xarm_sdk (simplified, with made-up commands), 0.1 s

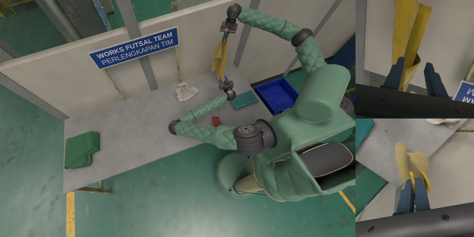R 868 -32 1356, 13 5 -99, 53 84 11, 4. L 712 16 1104, 97 -20 -10, 20 98 0, 36. Base. Camera -75 601 2160, 46 -7 -88, -32 -94 -9
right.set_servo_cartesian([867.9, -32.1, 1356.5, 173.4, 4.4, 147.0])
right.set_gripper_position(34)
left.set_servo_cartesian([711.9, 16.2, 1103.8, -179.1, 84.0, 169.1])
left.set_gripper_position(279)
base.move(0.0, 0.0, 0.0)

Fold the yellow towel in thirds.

right.set_servo_cartesian([868.1, -32.8, 1356.5, 173.4, 4.4, 146.8])
right.set_gripper_position(0)
left.set_servo_cartesian([721.8, 2.7, 1138.6, -179.4, 82.6, 172.9])
base.move(-0.1, 0.0, 0.0)
